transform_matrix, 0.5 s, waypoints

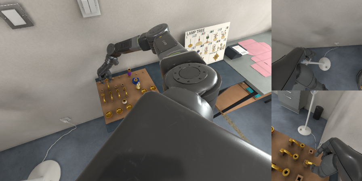R 469 -327 86, -22 14 -97, 56 83 -1, 13, tips 15 27 124, 15 67 125, 6 43 74, -10 40 66, -21 39 60. L 445 242 541, -26 0 -97, -97 0 26, 96, tips 15 12 123, 21 -106 124, 4 -106 125, -13 -107 122, -28 -104 102. Base. Head -55 57. Camera 33 -58 701, 31 -45 -84, -82 -58 0
right matrix: -0.798 0.563 -0.215 0.469 0.545 0.826 0.140 -0.327 0.257 -0.006 -0.966 0.086; gripper: 0.013; thumb: 0.015 0.027 0.124; index: 0.015 0.067 0.125; middle: 0.006 0.043 0.074; ring: -0.010 0.040 0.066; little: -0.021 0.039 0.060
left matrix: 0.000 -0.965 -0.261 0.445 -1.000 0.000 -0.001 0.242 0.001 0.261 -0.965 0.541; gripper: 0.096; thumb: 0.015 0.012 0.123; index: 0.021 -0.106 0.124; middle: 0.004 -0.106 0.125; ring: -0.013 -0.107 0.122; little: -0.028 -0.104 0.102
base: 0.000 0.000 0.000
head: -0.958 0.994

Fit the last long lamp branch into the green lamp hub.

right matrix: -0.797 0.563 -0.216 0.456 0.546 0.826 0.140 -0.319 0.257 -0.006 -0.966 0.051; gripper: 0.011; thumb: 0.015 0.030 0.124; index: 0.014 0.065 0.125; little: -0.021 0.039 0.059
left matrix: 0.000 -0.966 -0.260 0.445 -1.000 0.000 0.000 0.242 0.000 0.260 -0.966 0.541
